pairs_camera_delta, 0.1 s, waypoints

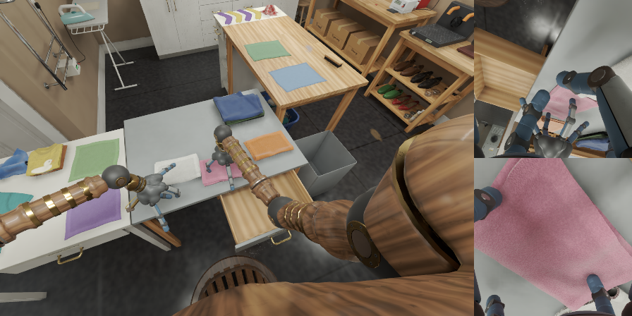R -62 49 1102, 0 55 83, -96 22 -15, 167, tips 0 -93 177, 146 0 157, 0 94 177, -141 0 162. L -293 172 890, 39 39 83, -92 20 34, 20, tips 0 20 179, 144 0 159, 0 -20 179, -146 0 157. Base. Head -20 56. Camera 1765, 0 -56 -83

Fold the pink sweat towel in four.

R: position x=+0 y=+0 z=+0 rotation rx=-0.2 ry=-0.4 rz=-0.7 grip=-34 thumb thumb_x=+0 thumb_y=+22 thumb_z=+2 index index_x=-5 index_y=+0 index_z=+4 middle middle_x=+0 middle_y=-22 middle_z=+2 ring ring_x=-2 ring_y=+0 ring_z=-2 | L: position x=+0 y=+0 z=+0 grip=+1 thumb thumb_x=+0 thumb_y=+0 thumb_z=+0 index index_x=+2 index_y=+0 index_z=-1 middle middle_x=+0 middle_y=+0 middle_z=+0 ring ring_x=-1 ring_y=+0 ring_z=+0 | base forward=+0 left=+0 turn_left=+0.0 | head pan=+0.1 tilt=+0.0
